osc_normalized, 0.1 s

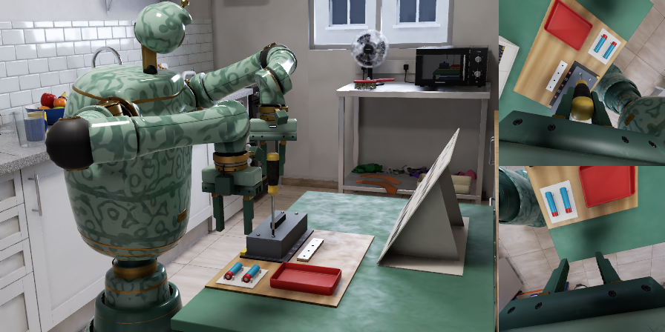R 417 -338 177, 0 1 -100, 99 -11 0, 50. L 433 -81 229, -1 -8 -100, -97 -23 3, 29. Base. Camera 768 -1375 568, -28 93 -24, 96 28 -3

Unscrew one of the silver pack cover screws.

[0.000, 0.000, 0.000, 0.000, 0.000, 0.000, 0.09, -0.002, 0.000, 0.001, 0.003, -0.018, -0.350, 0.65, 0.000, 0.000, 0.000]
